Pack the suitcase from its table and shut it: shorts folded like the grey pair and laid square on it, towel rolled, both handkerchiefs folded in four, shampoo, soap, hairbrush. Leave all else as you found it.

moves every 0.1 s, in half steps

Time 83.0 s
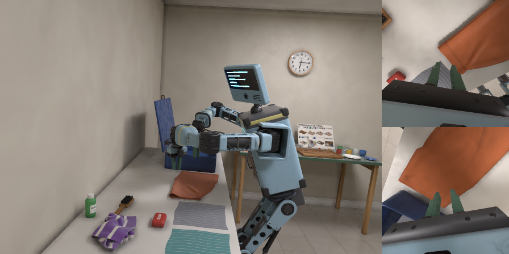C509 R519624703500600500430500428025e554546768 L488624627500600500581500558025e528567560

hold
hold
hold
hold
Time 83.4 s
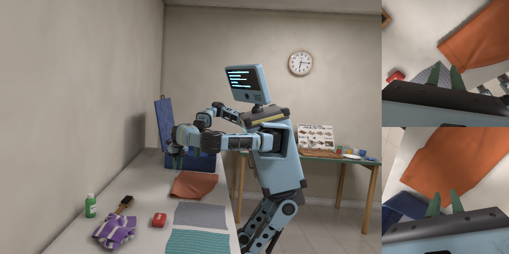C509 R520624703500600500430500428025e555546768 L489624627500600500581500558025e529567561

hold
hold
hold
hold
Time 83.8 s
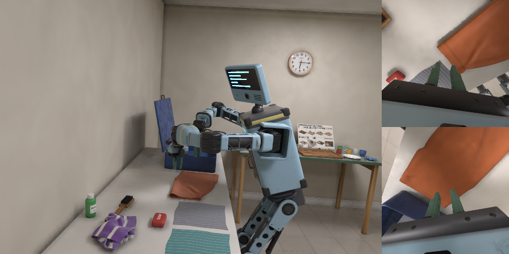C509 R520624703500600500430500428025e554546768 L489624627500600500581500558025e529567560

Re499514504
Re499536512
Re498550513
Re500554514
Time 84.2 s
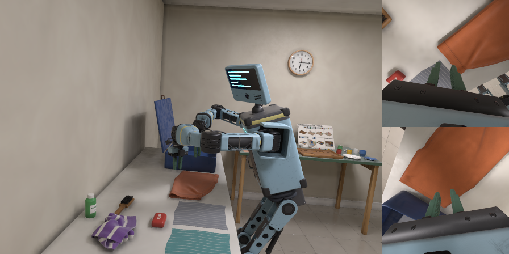C509 R520624703500600500430500428025e554553770 L489624627500600500581500558025e529567560

Re499552509
Re500548507
Re501548506
R502502501e501550503
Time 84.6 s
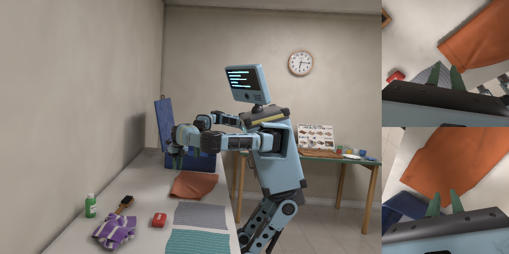C509 R520624703500600500430500428025e554564772 L489624627500600500581500558025e529567560

R501502496500498500520e498542499 L499500502500498500520
R504504483502494501500e491524489 L499504502500492500500
R505504467502490504500 L496504502500484500500
R509510451504484505500 L494510501500478500500
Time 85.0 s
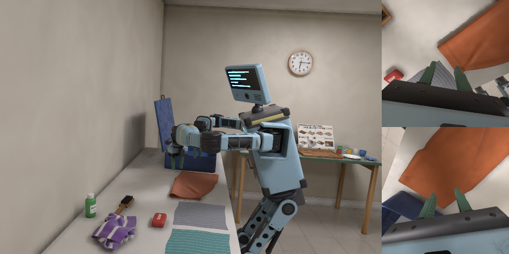C509 R521625699499600500434499425045e553570770 L489624628500600500578500563045e529568561

R510514439504480508500 L494514501500474500500
R509514436504478508500 L494516501500470500500
R507516435504478508500 L494516501500470500500
R507518432504478508500 L494518501500472500500
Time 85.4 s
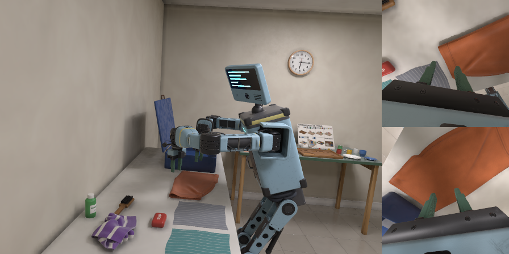C509 R522628686493600503446499416045e545571759 L487628628500600500562500578045e528570562

R507518432504478508500 L494520501500472500500
R504520433504478508500 L496520502500470500500
R502520432503478509500 L496520502500470500500
R501522431503478509500 L497522501500472500500
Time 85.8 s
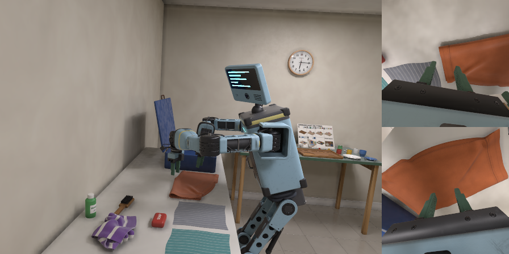C509 R523632673487599505459499409045e538573745 L487632629500600500546500589045e528572563

R498522431504480508500 L498524499500472500500
R497522428503480507500e481502427 L500524500500472500500e499506502
R496524427504480505500 L500526500501476498500
R493526428507484504500 L499526502506482499500
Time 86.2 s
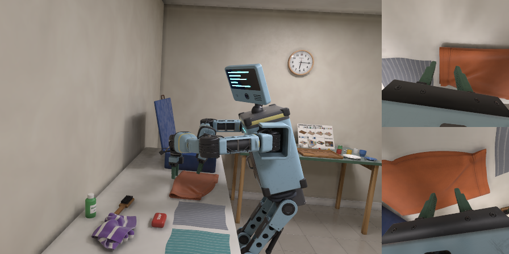C509 R523637655480598506476501403045e534574729 L486637629500600501524499597045e528574563

R493530428508486503500 L500528500507486500500
R494532426508486503500 L500532500507488500500
R495534425507488504500 L500534500506488499500
R494536423507488504500 L500536500508488498500
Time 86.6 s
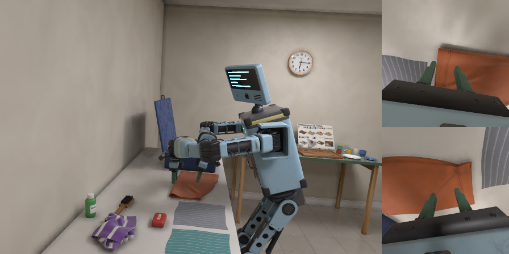C509 R521644641478597509485506401045e534578710 L486644629501600505516495599045e529579562

R495534429506488502500 L500534500508488498500
R497528443506490502500 L499528497506490499500
R496516463503494502500 L499518497503494499500
R498508484 L500508500
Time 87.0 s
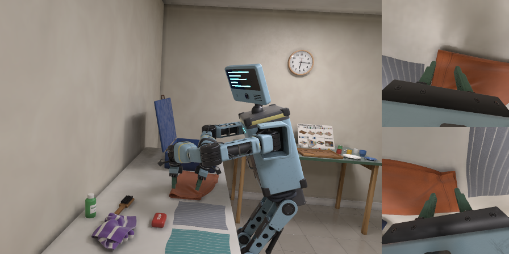C509 R520650627475596513492511401045e537581695 L486650628501599510507490599045e530583561

R499502497
R500500500
hold
hold
hold
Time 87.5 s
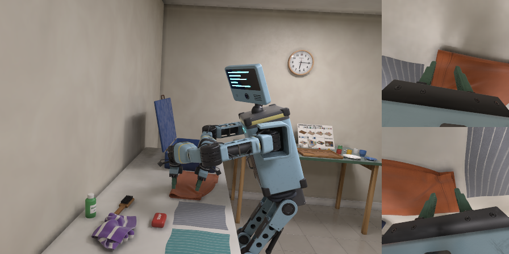C509 R520651626475596512493511401045e537581695 L486651629501599510507490599045e530583561

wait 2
R501508498 L500508500
R499518497 L499518497
R501528496 L499530497
R499534494 L499538497
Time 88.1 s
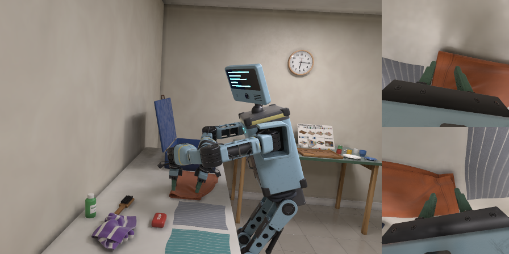C509 R520653626475596512492511401045e538583694 L486653628501599510507490599045e531585561

R498536496 L501540496e502512504
R498536496 L501538496
R498530496 L499530497
R499522497 L499524497
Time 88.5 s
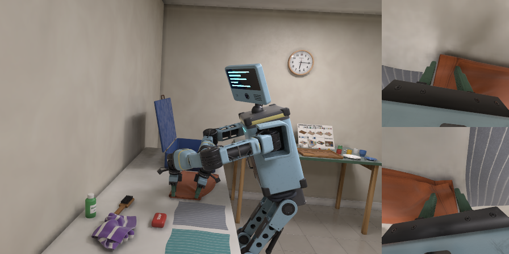C509 R520662625475596512492511401045e539587691 L486663628501599510507490599045e531588562

R499508497
L502504501
hold
hold
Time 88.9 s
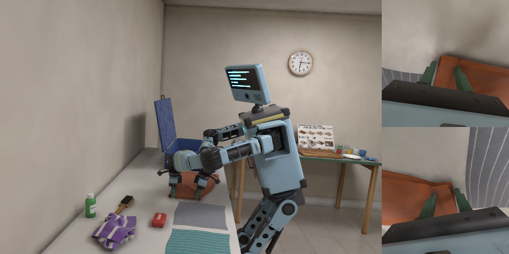C509 R520663624475596512492511401045e540588691 L486664627501599510507489599045e531589562

R500504500 L500502500
R500508500 L500506500
R500510500 L500508500
R500508500 L498508499
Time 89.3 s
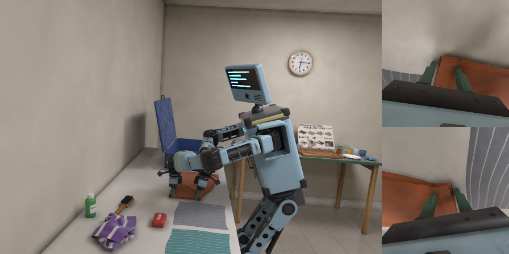C509 R520664624475596512492511401045e540589691 L486665627501599510507489599045e531589562

R500508500 L498508499
R500508500 L500508500
L500508500
hold
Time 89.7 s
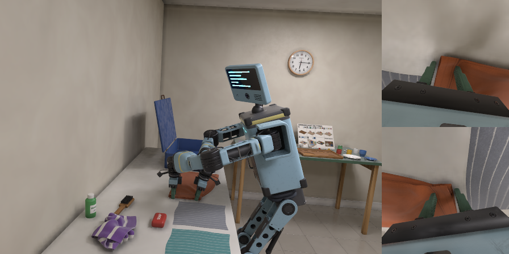C509 R520665624475596512492510401044e540589691 L486666627501599511507489599045e531590563

hold
R501508503503498499484 L500506500502500501483
R499508504 L501506503504500501500
R501508506506500499500
R500506507506500499500 L501508506504500498500
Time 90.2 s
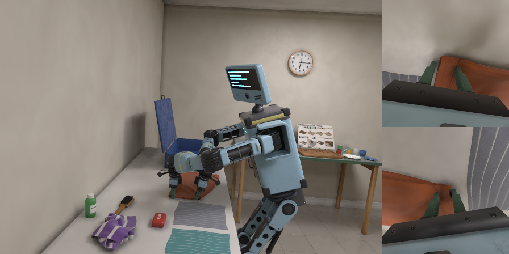C509 R520665625475596514493513401029e540589690 L486666627500599512507488599044e532590562

R498508506506500499497 L500508507506500499500
L501506503506500499500
R499508504503500499500
hold
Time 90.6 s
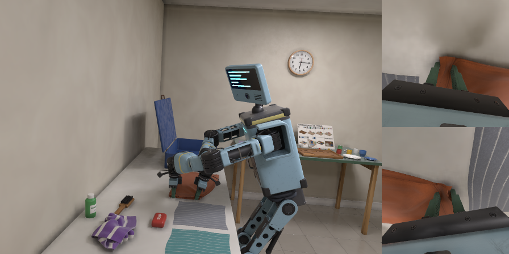C509 R520665625475595516493515401026e540589689 L486666629501599516507484598028e532591561

L500508500
hold
R499508504501500498490 L500508500500500500490
R500508507503500499490 L501508503500500500490
R499508509503500499490 L499508504503500499490
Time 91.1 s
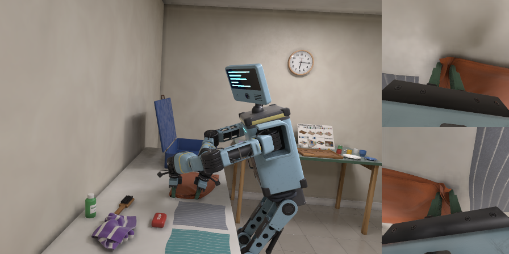C509 R520665626475595517493516402017e540588689 L486666629501599516507484598019e532591561

R499508504503500499491e502514501 L500508500503500499491
R499508504504500498492e503518502 L499508502503500499491
R501512506504500498494e505520503 L500510500501498498494
R501512506501500498495e505518503 L499510502501500498494
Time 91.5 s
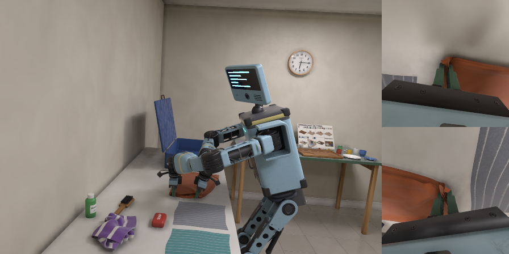C509 R520664626475595520493519402010e541590689 L486665630501598519507481598008e532591561

R501512506501500498495
R501512503501500498495
R501512503499500497495
hold
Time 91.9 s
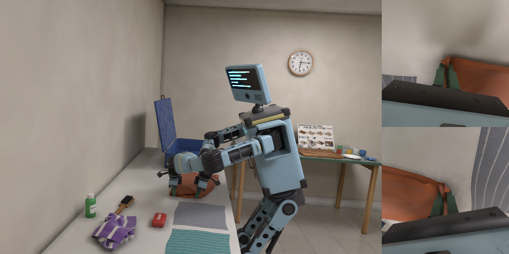C509 R520664626475595521493520402009e541591689 L486665630501598520508480598007e533591561

hold
hold
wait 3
R501502503497500501500 L500500500497498501500
R501490503494500501500 L500486500493498503500
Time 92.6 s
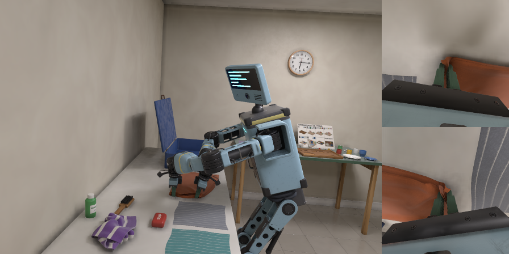C509 R520664627475595520493519402009e541591690 L486665630501598519507481598007e533591561

R501474503489500502500 L500470500489500505500
R502460501486500503500 L500454500487500506500
R502450501487500506500 L499446502486498507500e488460504
R501448503487500506500 L499446504487498508500e488458507
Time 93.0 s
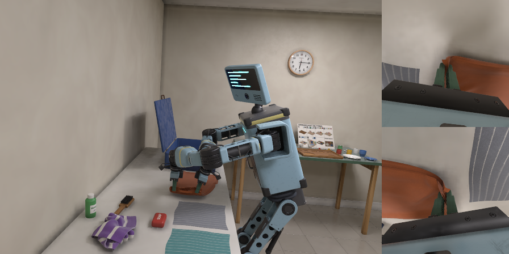C509 R520657627472595513493511401008e538587696 L486657630497599512507488599006e530585561

R499450504488500504500 L499448504487500508500
R499448504489500505500 L499446504488500507500
R501450506489500505500 L503450507488500507500
R500448507487500506500 L501448510488500507500
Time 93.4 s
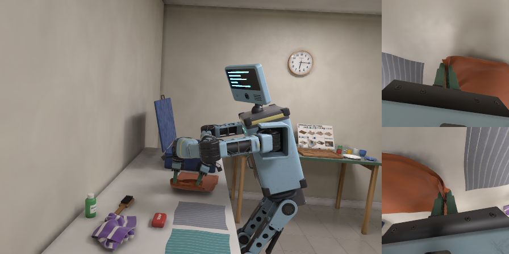C509 R520644628468595503493501400008e535581703 L486644631490599502507499600006e529578563

R502448508487500506500 L501450510488500507500
R501448510488500504500 L501450510488500507500
R501448510489500505500 L501448510488500507500
R501450510489500505500 L499450512488500507490e492464523
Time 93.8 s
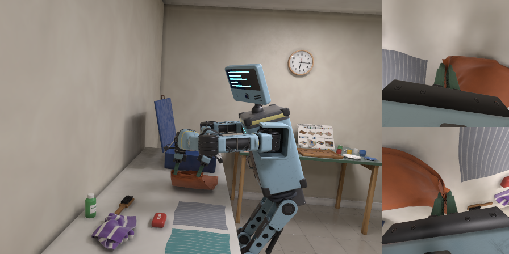C509 R520633631464593495493492401008e534576710 L487632634485599493507508599006e527571567

R501458510491500503500 L501460510489500505500e493468522
R502470508493500503500 L502472508492502504500
R501484503496500502500 L501488503
hold
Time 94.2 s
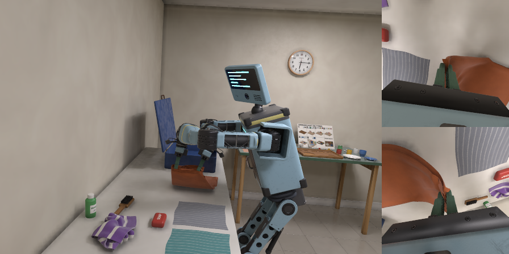C509 R520626633462592490493486401007e533573715 L487626635482598488507514599005e526566570

L498500499
hold
hold
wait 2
L500502500
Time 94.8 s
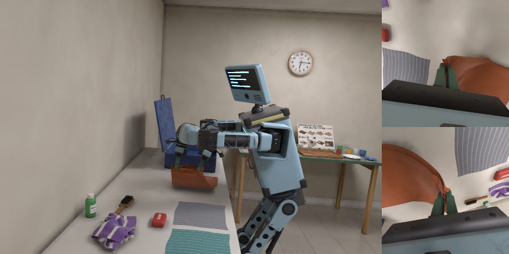C509 R520626632462592490493487401007e533573715 L487626635482598488507514599005e526566570

B500504500
B500511500
B500518500
B500524501
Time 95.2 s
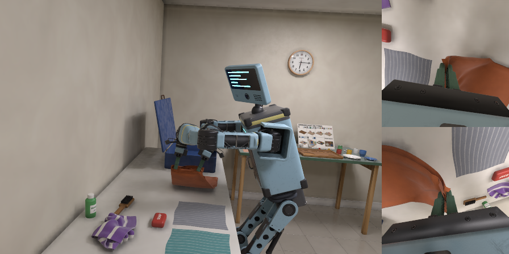C509 R520626629462592490493486401007e533573710 L486626632482598488507514599005e525566566

B500529501
B500532501
B500533500
B500532500
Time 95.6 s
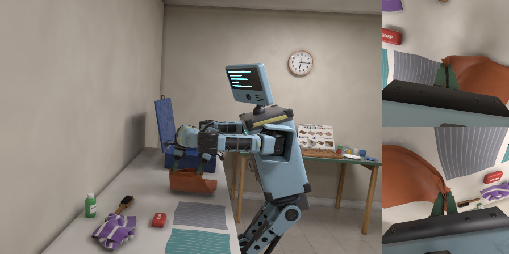C509 R519626614462592490493487401007e532573697 L485626617482598488507513599005e525566552

B500530501
B500527501
B500522500
B500516500
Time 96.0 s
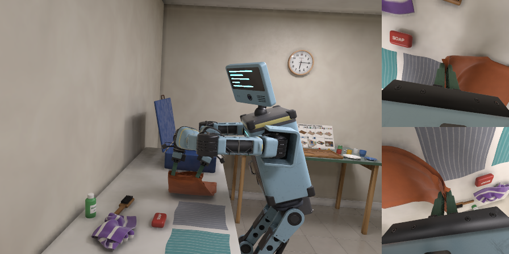C509 R518626603462592490494487401007e531573685 L485626606482598488507513599005e524566540

B500509500
hold
hold
B500500500
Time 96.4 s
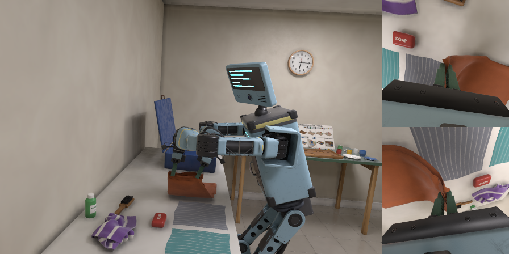C509 R518626600462592490494487401007e530573682 L484626603482598488507513599005e524566538

hold
hold
hold
hold
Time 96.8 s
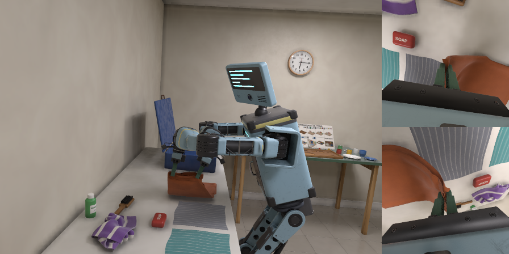C509 R518626600462592490494487401007e530573682 L484626603482598488507513599005e524566538

B500498500
B500493500
B501488500
B501483500
